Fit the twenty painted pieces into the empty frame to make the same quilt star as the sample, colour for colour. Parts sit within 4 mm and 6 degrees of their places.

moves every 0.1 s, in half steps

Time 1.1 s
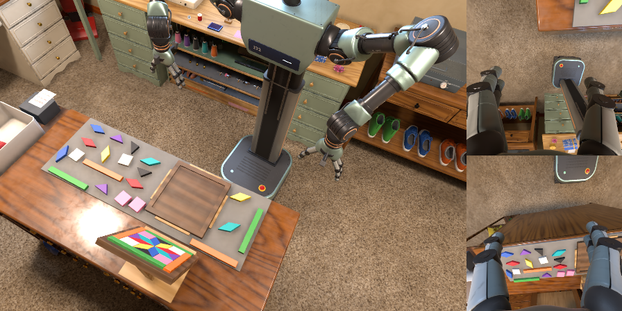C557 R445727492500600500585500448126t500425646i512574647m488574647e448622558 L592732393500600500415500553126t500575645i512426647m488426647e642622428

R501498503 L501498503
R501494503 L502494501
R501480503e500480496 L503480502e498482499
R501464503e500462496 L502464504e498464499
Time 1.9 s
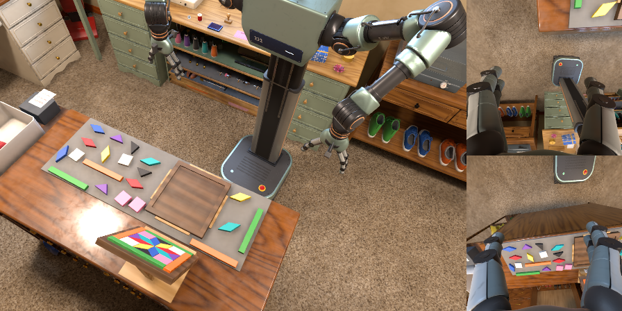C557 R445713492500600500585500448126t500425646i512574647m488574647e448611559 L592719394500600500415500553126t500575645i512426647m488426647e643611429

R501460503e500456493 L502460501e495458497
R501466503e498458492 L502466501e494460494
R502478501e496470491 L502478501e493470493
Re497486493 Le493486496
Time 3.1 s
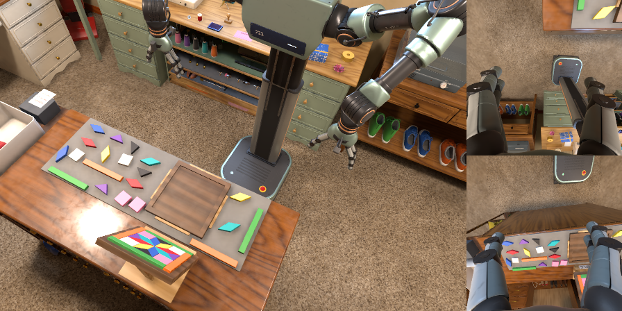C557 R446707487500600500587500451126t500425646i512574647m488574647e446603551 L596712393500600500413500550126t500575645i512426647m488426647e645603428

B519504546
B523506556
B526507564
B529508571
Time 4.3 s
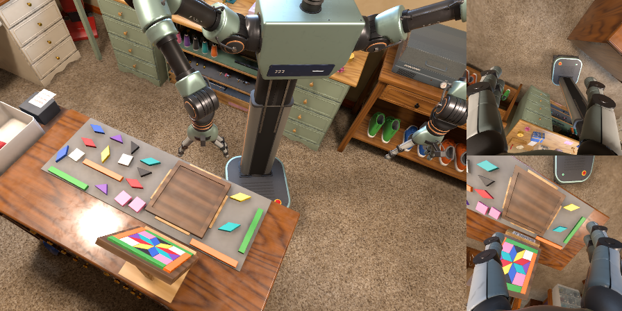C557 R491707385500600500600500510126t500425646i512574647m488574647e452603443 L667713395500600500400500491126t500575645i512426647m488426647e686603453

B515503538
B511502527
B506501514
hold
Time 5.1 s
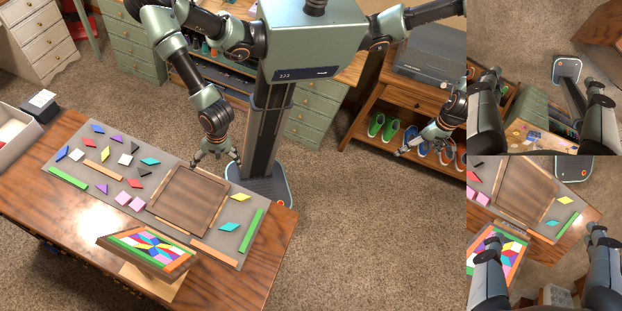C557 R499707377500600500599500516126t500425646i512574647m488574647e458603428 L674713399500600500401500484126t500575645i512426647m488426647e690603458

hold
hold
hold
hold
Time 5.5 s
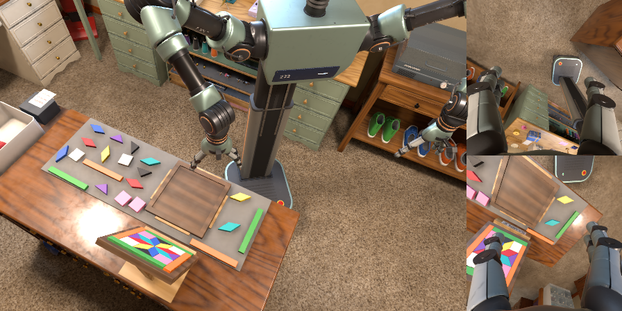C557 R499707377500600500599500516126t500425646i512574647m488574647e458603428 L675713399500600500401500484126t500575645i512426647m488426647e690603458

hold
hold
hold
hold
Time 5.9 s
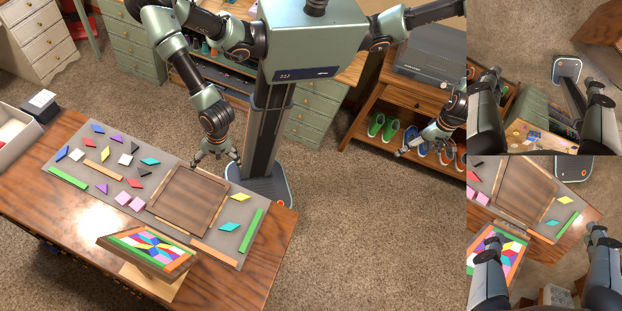C557 R499707377500600500599500516126t500425646i512574647m488574647e458603428 L674713399500600500401500484126t500575645i512426647m488426647e690603458

hold
hold
hold
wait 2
R500508493501504491500t500504500i500496500m500496500
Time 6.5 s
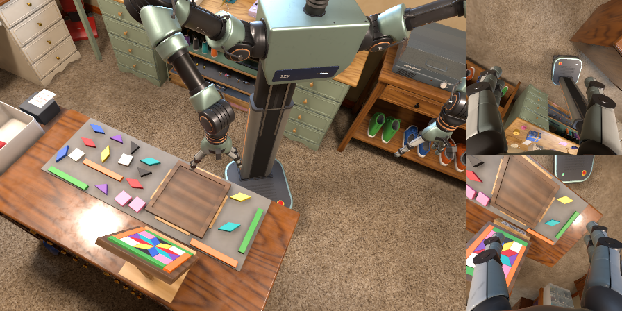C557 R499707377500600500599500516126t500425646i512574647m488574647e458603428 L674713399500600500401500484126t500575645i512426647m488426647e690603458

R500518481502508482500t500512500i500488500m500488500
R501532472503512469500
R501544465503518457500t500510499i500489499m500489499
R500552467502520452500t500507499i500490499m500490499
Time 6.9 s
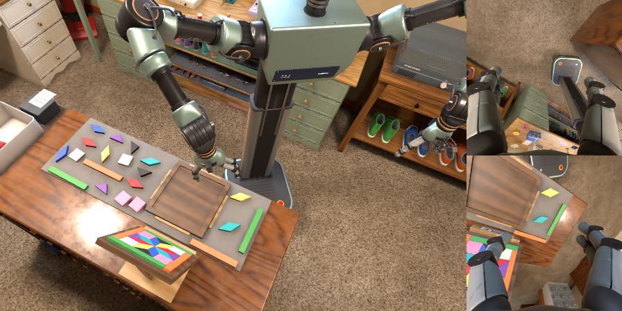C557 R500715370527596501596473505104t500438646i512560647m488560647e448617428 L675713399500600500401500484126t500575645i512426647m488426647e690603458

R503554473499520452500t500506500i500489500m500489500
R505552477496520453500t500506500i500488500m500488500
R509550482492522453500t500506500i500487497m500487497
R511550483487526452500t500508500i500488494m500488494
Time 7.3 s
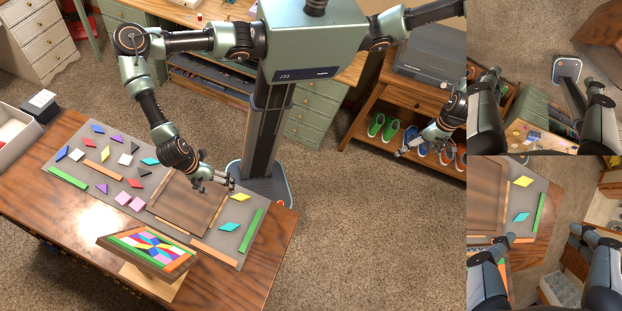C557 R502727364559580491580440492082t500446645i512544645m488544645e438641433 L674713399500600500401500484126t500575645i512426647m488426647e690603458

R511546483485528456500t500508500i500487487m500487487e478612547
R510540485485528460500t500509499i500488487m500488487e490566531
R508532486484528469500t500509495i500489490m500489490e496560533
R510528485483532471500t500509492i500495496m500495496e499584551
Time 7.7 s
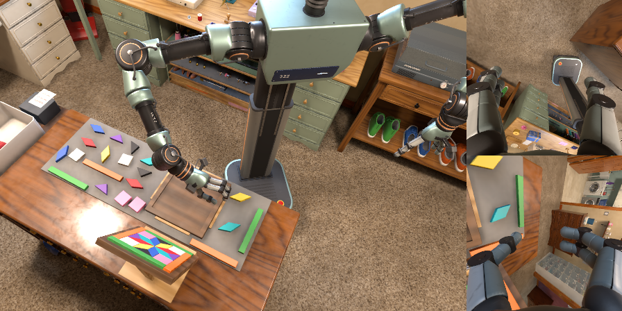C557 R505735359575559468557419486056t500457643i512530631m488530631e435660441 L674713399500600500401500484126t500575645i512426647m488426647e690603458

R511528483480540468500t500510488e506600563
R506530483477546472500t500512488i500497499m500497499
R499526483479548477500t500510492
R496522481481552481500t500508496i500497500m500497500
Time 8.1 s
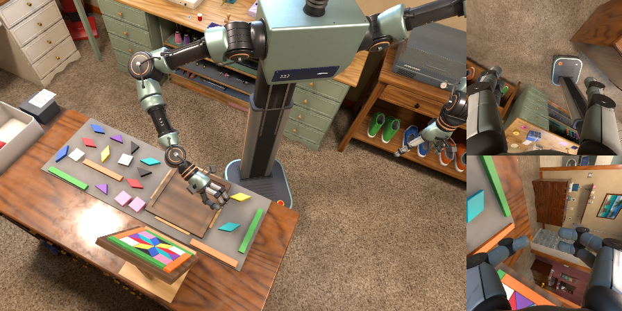C557 R505740354570539440537408484041t500469631i512527630m488527630e438682456 L674713399500600500401500484126t500575645i512426647m488426647e690603458

R490522482487554487500t500498504i500497499m500497499
R490520486493548493500t500494503i500499500m500499500
R491514492498536496500t500503499
R492508495498528499500t500505497
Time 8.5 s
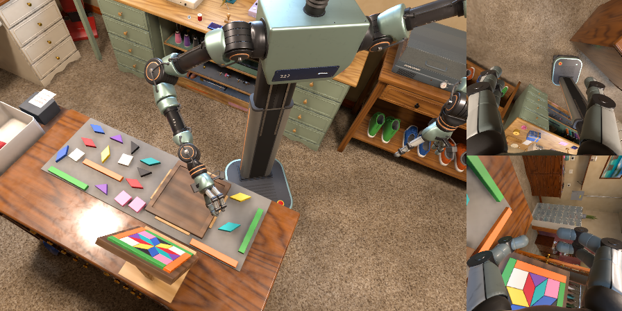C557 R503745350547530417524405480040t500468632i512525630m488525630e447698467 L674713399500600500401500484126t500575645i512426647m488426647e690603458

R492510497500522500500
R491512499503524499500t500502499e531536522 Le499500497
R491516499507532500500
R492522502513538501500
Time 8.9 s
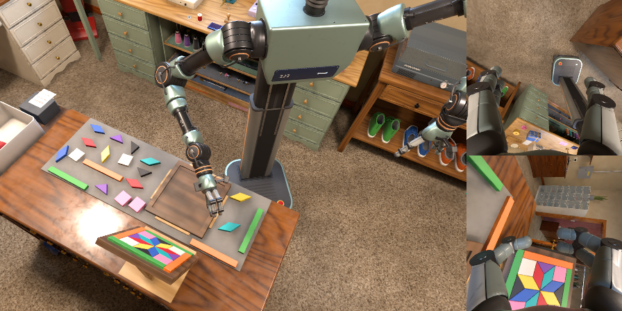C557 R500749349526533409518406471035t500473630i512525630m488525630e454706472 L674713399500600500401500484126t500575645i512426647m488426647e690602458

R494532506520536503500
R500530507526532504500
R506532509530526505500
R511536512533522504500
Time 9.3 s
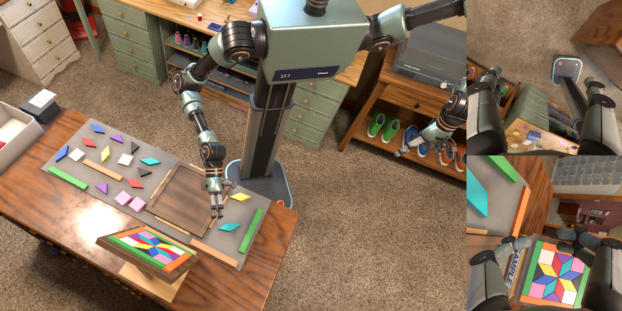C557 R500757350505551414512414450035t500473630i512525630m488525630e467717475 L675713399500600500401500484126t500575645i512426647m488426647e690603457

R518536513534516502500
R523534512537510502500
R526534511538504503500
R529538511541500502500
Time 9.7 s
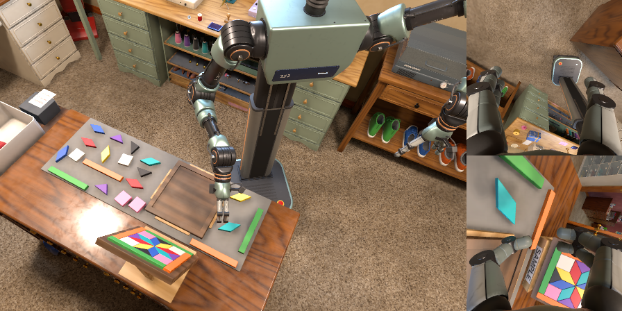C557 R505765353499572431509431428035t500473630i512525630m488525630e481726471 L675713399500600500401500484126t500575645i512426647m488426647e690603457

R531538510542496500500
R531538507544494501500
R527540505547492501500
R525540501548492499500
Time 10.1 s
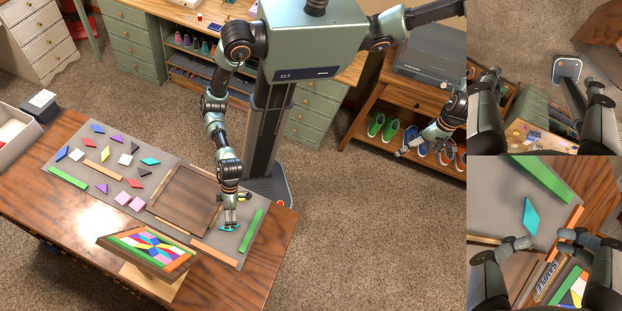C557 R511773355501589454513455412035t500473630i512525630m488525630e493731458 L675713399500600500401500484126t500575645i512426647m488426647e690603457

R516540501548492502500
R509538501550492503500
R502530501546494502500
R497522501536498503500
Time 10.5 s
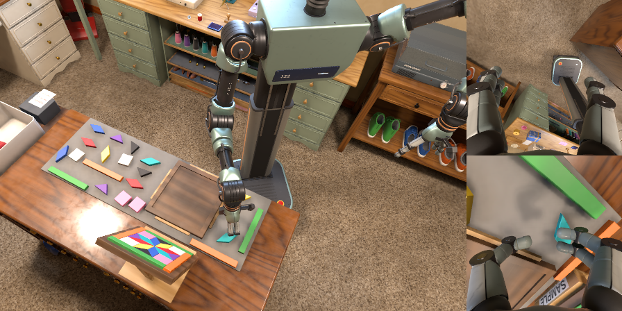C557 R514782355501599489519489402035t500473630i512525630m488525630e501730440 L675713399500600500401500484126t500575645i512426647m488426647e690603458

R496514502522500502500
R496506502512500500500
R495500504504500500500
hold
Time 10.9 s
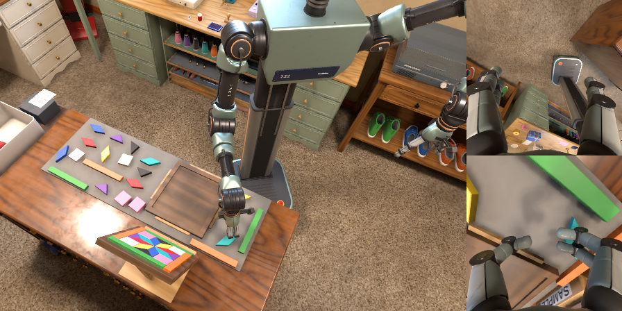C557 R513784355500600500519500402035t500473630i512525630m488525630e502729434 L675713399500600500401500484126t500575645i512426647m488426647e690603458

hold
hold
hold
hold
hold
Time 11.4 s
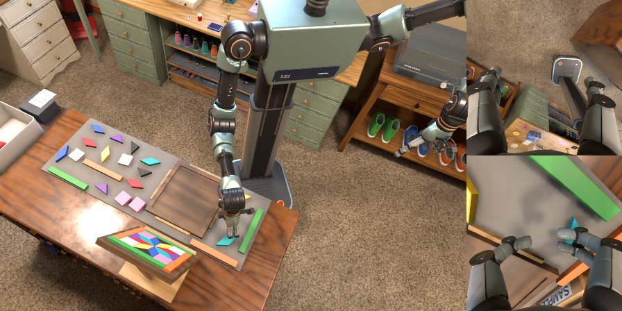C557 R513784355500600500519500402035t500473630i512525630m488525630e502729434 L675713399500600500401500484126t500575645i512426647m488426647e690603458

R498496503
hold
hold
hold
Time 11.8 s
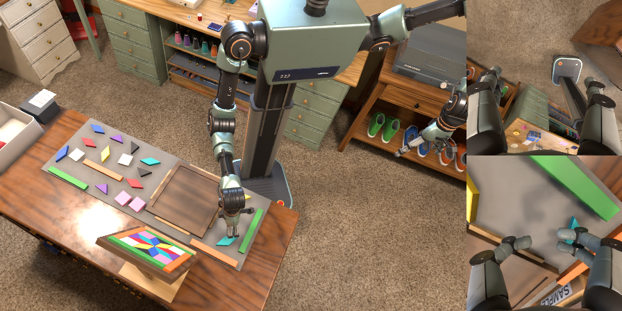C557 R513784356500600500519500402035t500473630i512525630m488525630e502729435 L675713399500600500401500484126t500575645i512426647m488426647e690603458

R492490460500486500500
R485482422500474500500
R486492428500476500500
R489510453500484500500
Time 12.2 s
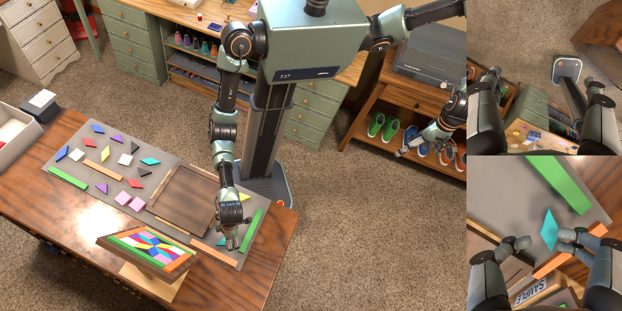C557 R511783342500600501534501406035t500473630i512525630m488525630e503724423 L675713398500600500401500484126t500575645i512426647m488426647e690603458

R494510482
R497500498
hold
R500498504498500499500
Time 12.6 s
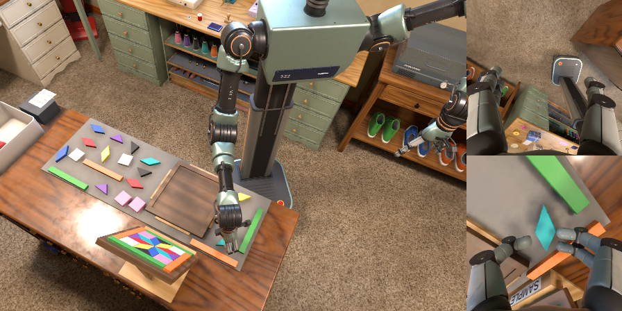C557 R510784341500600501535501406035t500473630i512525630m488525630e504723420 L674713399500600500401500484126t500575645i512426647m488426647e690603458

hold
hold
hold
hold
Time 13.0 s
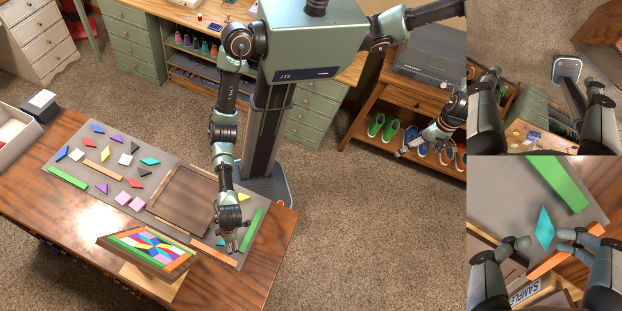C557 R511784341500600500535500406035t500473630i512525630m488525630e503723421 L675713399500600500401500484126t500575645i512426647m488426647e690603458

R499508502
R499518502
R499520502
R499516502
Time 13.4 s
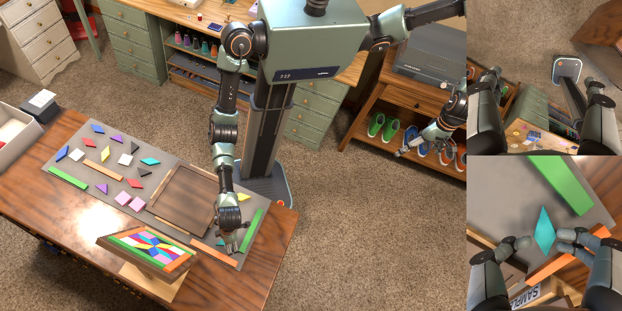C557 R510788341500600500535500406035t500473630i512525630m488525630e504723420 L675713399500600500401500484126t500575645i512426647m488426647e690603458

R499510502
R499506502
hold
hold
R499498502
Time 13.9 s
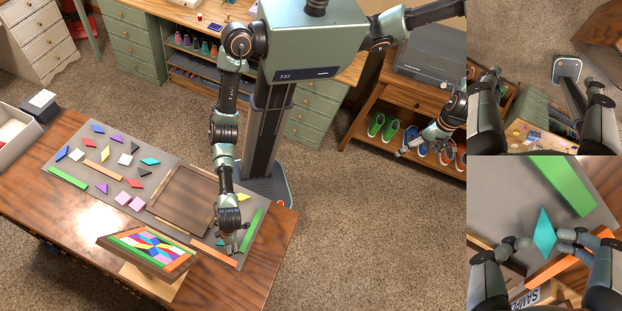C557 R510789341500600500535500406035t500473630i512525630m488525630e504723420 L675713399500600500401500484126t500575645i512426647m488426647e690603458

hold
Rt500504500i500496500m500496500
Ri500495500m500495500
Rt500504499
Rt500498499i500500501m500495500
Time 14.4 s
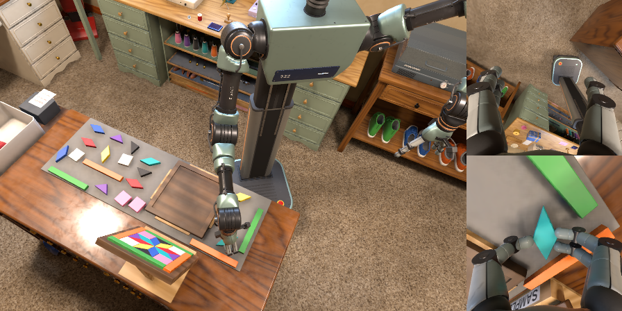C557 R510789341500600500535500406029t500476630i512523631m488522630e504723420 L675713399500600500401500484126t500575645i512426647m488426647e690603458

Rt500499500m500499500
Rt500501499i500498499m500499499
R499498502
R499490502i500497499m500499499
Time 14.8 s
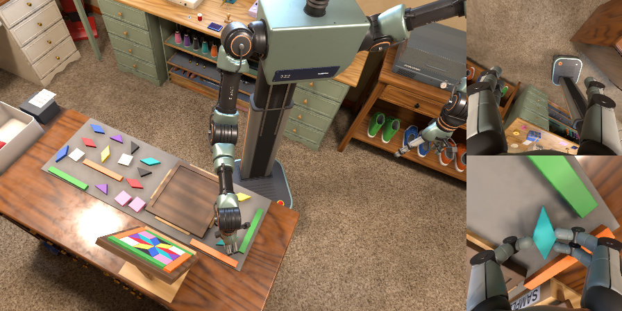C557 R510789341500600500535500406029t500476629i512522631m488521630e504723420 L675713399500600500401500484126t500575645i512426647m488426647e690603458

R499480502t500502500
R499470502
R497464505500502500500
R482462522500518500500m500498500
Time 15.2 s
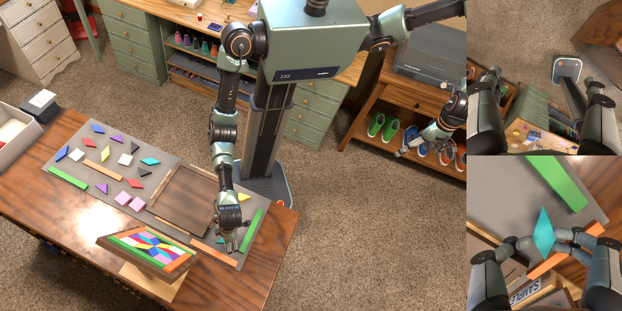C557 R510783341500600500533500406028t500476630i512522631m488520630e503723421 L675713399500600500401500484126t500575645i512426647m488426647e690603458

R465462542500538500500
R439472571500564500500
R419484593500586500500t500503499i500497499
R413496601500594500500
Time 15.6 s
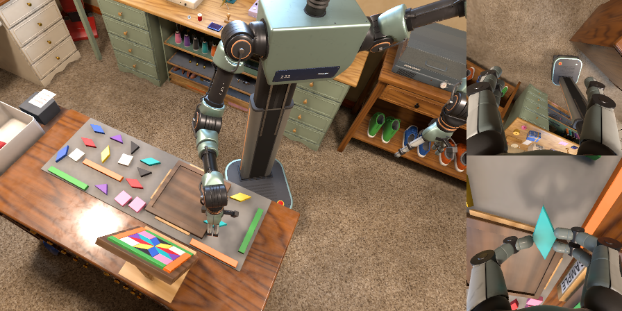C557 R496778357500600499482499402028t500476630i512522631m488520630e488726434 L675713399500600500401500484126t500575645i512426647m488426647e690603458

R415500598501592498500
R426506588501584498500t500504498
R438512572501572498500
R458512552502552501500
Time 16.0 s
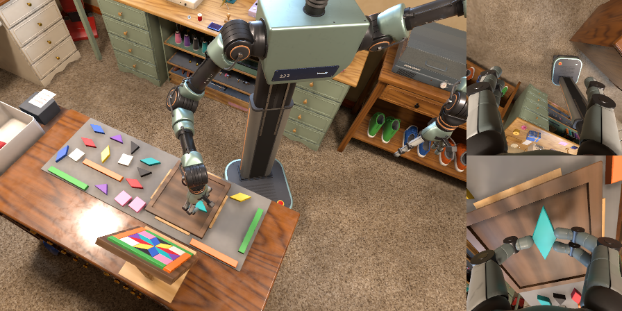C557 R481780375500600500431500428028t500476630i512522631m488520631e465717451 L674713399500600500401500484126t500575645i512426647m488426647e690603458

R478506528502528501500
R490502513
hold
R499500502500500500500
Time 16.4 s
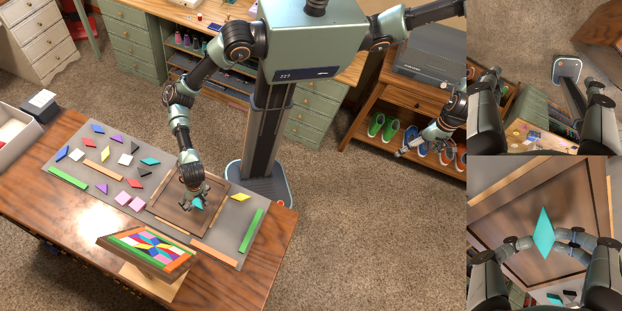C557 R480781377500600500425500434028t500476630i512522631m488520631e461714454 L674713399500600500401500484126t500575645i512426647m488426647e690603457

hold
hold
R501502503500498500500
R501508503500496500500
R501512503
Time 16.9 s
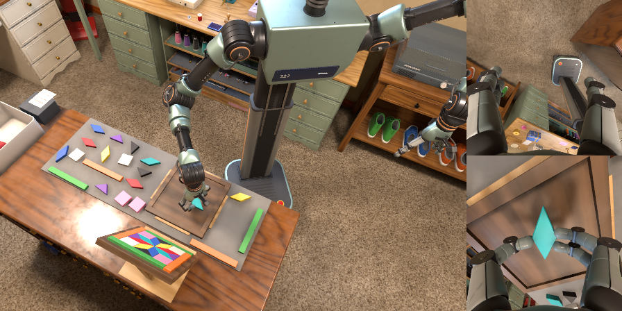C557 R479782377500600500426500433028t500476630i512522631m488520631e462715454 L674713399500600500401500484126t500575645i512426647m488426647e690603458

R501514503
R499514502
R499514502
R501510503
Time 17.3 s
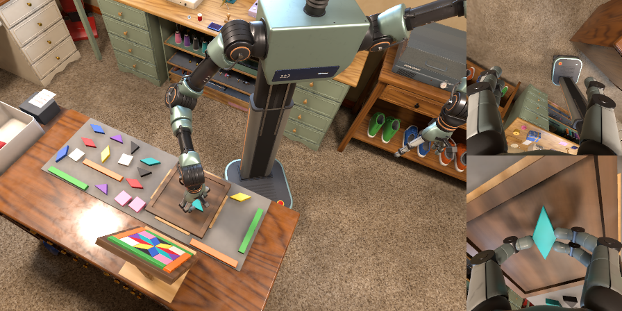C557 R479785377500600500426500432028t500476630i512522631m488520631e464717454 L674713399500600500401500484126t500575645i512426647m488426647e690603458

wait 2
R499498502
Rt500503499
Rt500501500i500499500m500499500
R499500502t500499500i500501500m500501500
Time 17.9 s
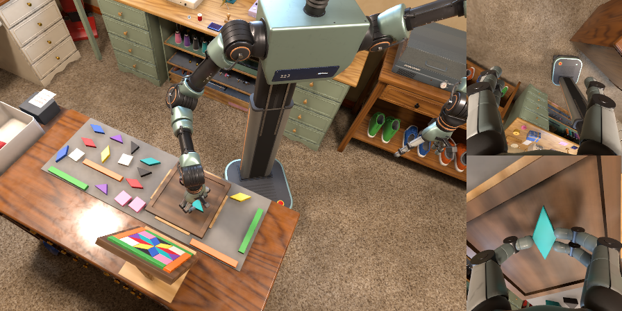C557 R480786377500600500426500432028t500476630i512522631m488520631e464717455 L674713399500600500401500484126t500575645i512426647m488426647e690603458

Rt500498500i500502500m500502500
Rt500496500i500504500m500504500
R501496503t500492500i500508500m500509500
R501494503t500492501i500508500m500510500
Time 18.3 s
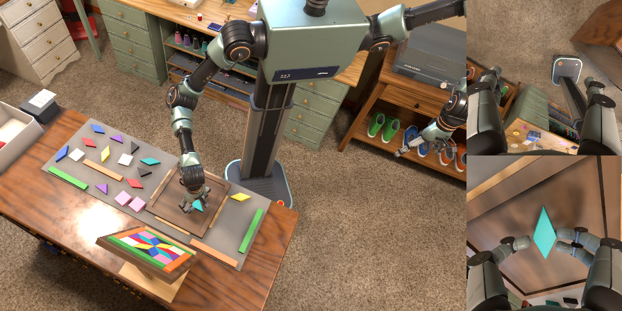C557 R480786377500600500426500432039t500470630i512527631m488526631e464717455 L674713399500600500401500484126t500575645i512426647m488426647e690603458

R499486502
R496476502t500498500
R478474501498498499500
R454478502500494500500
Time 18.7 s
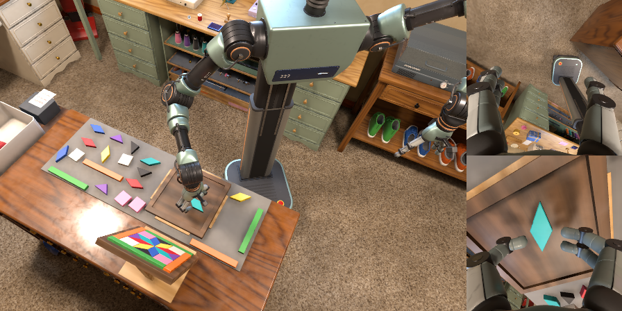C557 R477782377500600500427500432048t500467630i512531631m488532631e460714454 L675713399500600500401500484126t500575645i512426647m488426647e690603458

R416484502500492500500
R387492500500490500500
R373496499501488498500
R373498499499488497500
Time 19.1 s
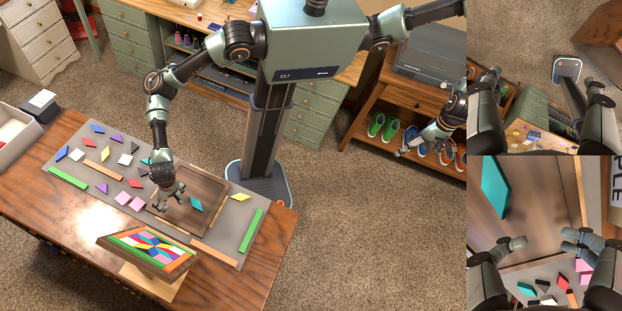C557 R452780377500600501433501426048t500467630i512531631m488532631e447699452 L674713399500600500401500484126t500575645i512426647m488426647e690603458

R372498501498488499500
R375500500499488502500
R390508500499488502500
R410516501499490502500
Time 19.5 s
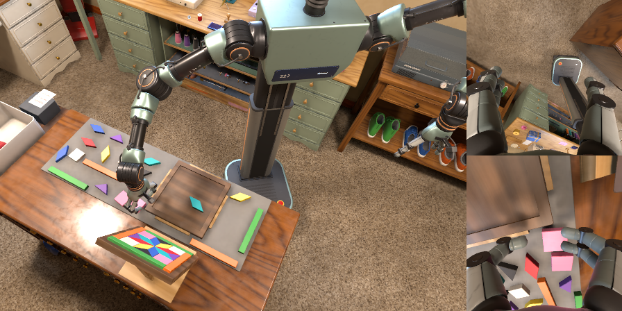C557 R427782376501600500440501420048t500467630i512531631m488532631e444693448 L674713399500600500401500484126t500575645i512426647m488426647e690603458

R441516501499494502500
R468510502
R489504503
hold
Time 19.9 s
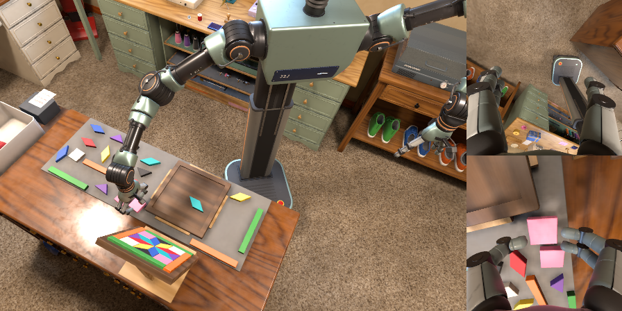C557 R420784376501600500441500419048t500467630i512531631m488532631e446695445 L674713399500600500401500484126t500575645i512426647m488426647e690603458

hold
hold
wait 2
R501496503
R502496504
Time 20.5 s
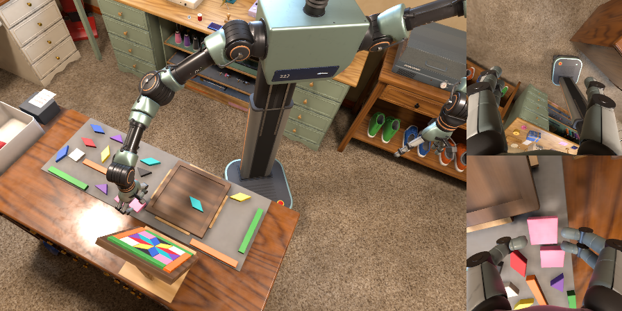C557 R420784376500600500441500419048t500467630i512531631m488532631e446695446 L674713399500600500401500484126t500575645i512426647m488426647e690603458

hold
hold
hold
R501508503
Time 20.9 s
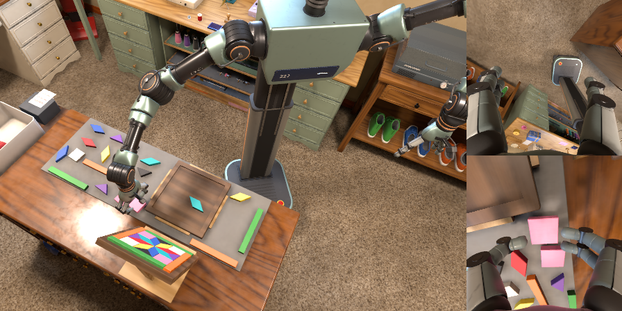C557 R420784376500600500441500419048t500467630i512531631m488532631e446695446 L674713399500600500401500484126t500575645i512426647m488426647e690603458

R502518504
R502520504
R501516503500498500500
R502510501
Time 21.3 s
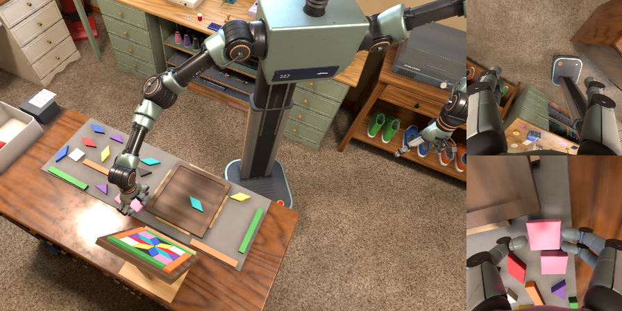C557 R421788376500600500441500419048t500467630i512531631m488532631e448698445 L674713399500600500401500484126t500575645i512426647m488426647e690603458

R501504503
hold
hold
Rt500504500i500497500m500496500
Ri500496500m500495500
